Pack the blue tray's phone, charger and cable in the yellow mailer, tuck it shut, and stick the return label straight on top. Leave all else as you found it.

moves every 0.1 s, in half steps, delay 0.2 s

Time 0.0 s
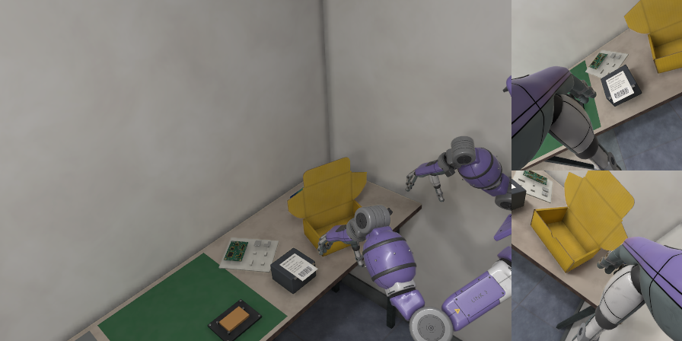C533 R610760582500600500426500568096t515488623i521606624m504606625r487607622e680765575 L529754511500600500574500432096t515512623i521394624m504394625r487393622e568742432

hold
B503502501
B510506503
B521512506
B531519509
B541525513
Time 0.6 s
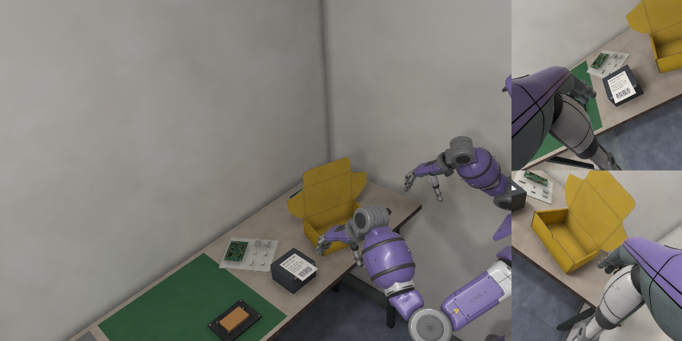C533 R607760582500600500426500567096t515488623i521606624m504606625r487607622e678765575 L527753510500600500574500433096t515512623i521394624m504394625r487393622e566742432

B548529515
B554533517
B557535517
B560536518
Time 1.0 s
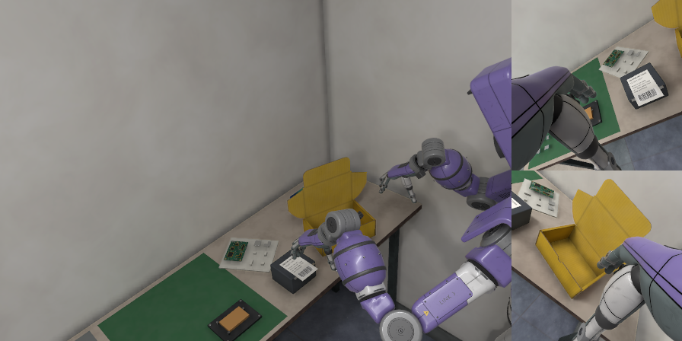C533 R583760584500600500424500564096t515488623i521606624m504606625r487607622e657765579 L506754509500600500577500436096t515512623i521394624m504394625r487393622e550742431

B559535518
B555534517
B550531516
B544527514
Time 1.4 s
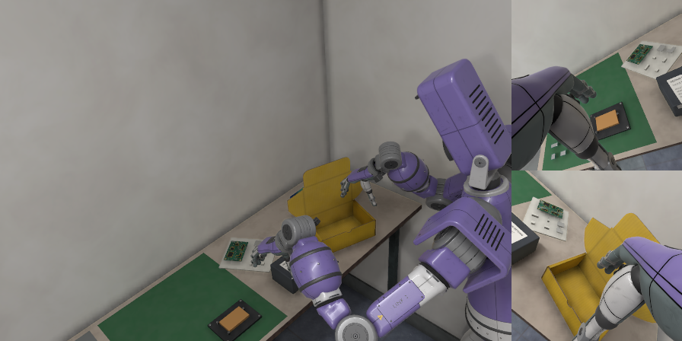C533 R550761585500600500420500560096t515488623i521606624m504606625r487607622e625765583 L477754506500600500580500440096t515512623i521394624m504394625r487393622e526742431

B537522511
B528517508
B518510505
hold
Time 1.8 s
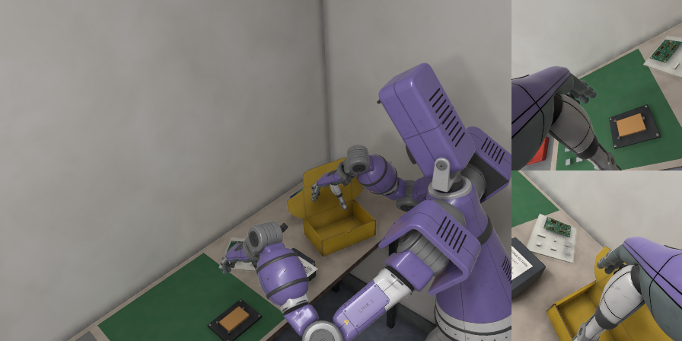C533 R528761584500600500418500558096t515488623i521606624m504606625r487607622e599765585 L458754502500600500582500442096t515512623i521394624m504394625r487393622e506742429

hold
hold
hold
hold
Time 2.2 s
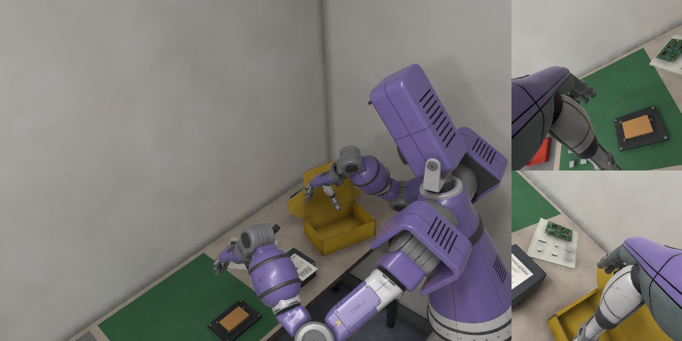C533 R523761584500600500418500557096t515488623i521606624m504606625r487607622e593765585 L453754502500600500582500443096t515512623i521394624m504394625r487393622e502742429

hold
hold
hold
hold
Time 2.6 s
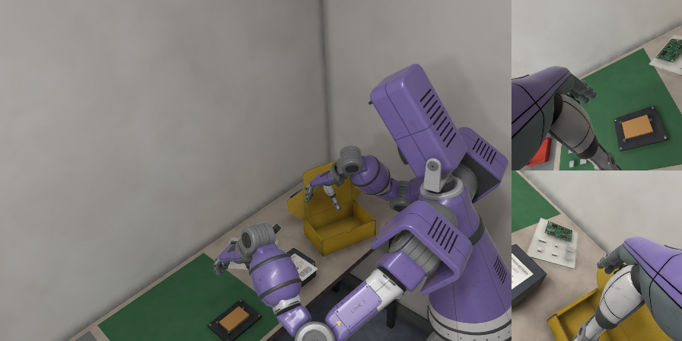C533 R523761584500600500418500557096t515488623i521606624m504606625r487607622e594765585 L453754502500600500582500443096t515512623i521394624m504394625r487393622e502742429

R500502500
R506508502500504500500t500506501i500494501m500494500r500494500
R516516506500508500500t500511501i500489501m500488500r500488500
R529528512500514500500t500511501i500488501m500488500r500488500
R541542517500520500500t500512500i500488500m500488500r500488500
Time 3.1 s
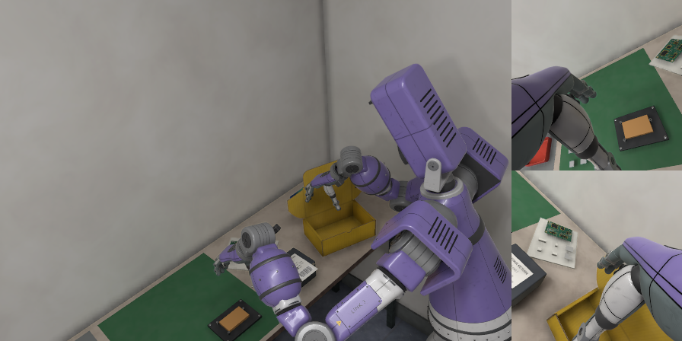C533 R523761584500600500418500558096t515489623i521604625m504605625r487605622e594765585 L453754502500600500582500443096t515512623i521394624m504394625r487393622e502742429

R552554522500526500500t500512500i500489500m500488500r500488500
R557562526500530500500t500512500i500489500m500488500r500488500
R563566529500532500500t500513500i500489500m500488500r500488500
R564566527500532500500t500511500i500488500m500488500r500488500
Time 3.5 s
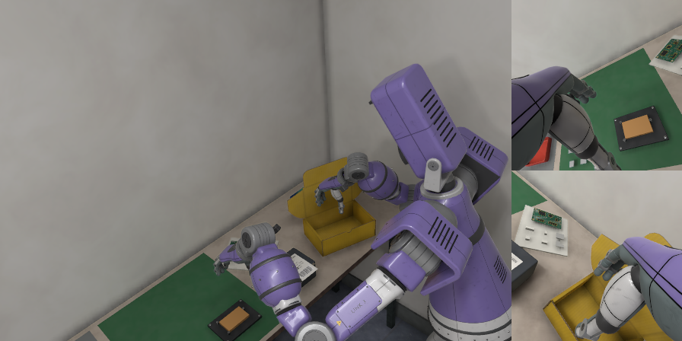C533 R531769587500600500427500568069t515505624i521588626m504589625r488589622e604770584 L453754502500600500582500443096t515512623i521394624m504394625r487393622e502742429

R564566527501532498500t500510500i500490500m500490500r500494500
R561566527501532498500t500502500i500494500m500495500r500495500
R555560525500530500500t500502500m500497500r500497500
R548550521500526500500t500499500i500498500m500499500
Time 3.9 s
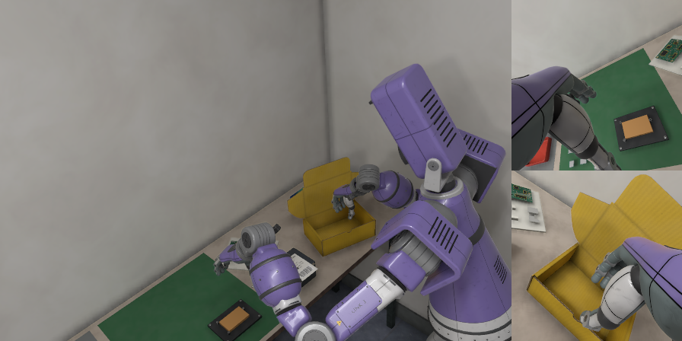C533 R544782593500600500444500583041t515518624i521574626m504574625r488575622e621775580 L453754502500600500582500443096t515512623i521394624m504394625r487393622e502742429

R535536515500518500500t500509499i500494499m500497499
R523526510501512498500t500502500i500500499m500499500
R512512505t500507499i500498499m500498499
Rt500498500i500503500m500501500
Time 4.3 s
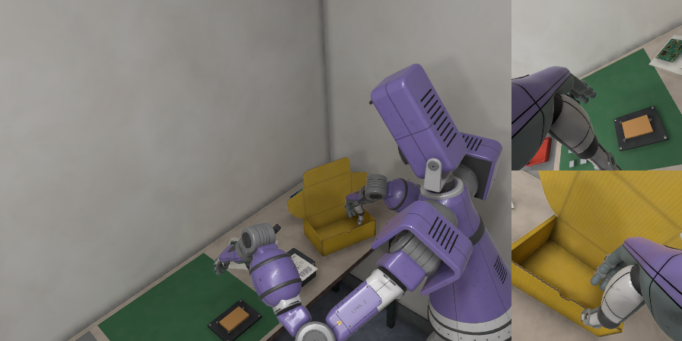C533 R554793597500600500459500591035t515521624i521570625m504571625r488572622e632777575 L453754502500600500582500443096t515512623i521394624m504394625r487393622e502742429

hold
Ri500502501
Rt500502501i500499501m500498501r500497500
R500504500t500504500i500496500m500496500r500495500
R500510500t500505500i500495500m500496500r500495500
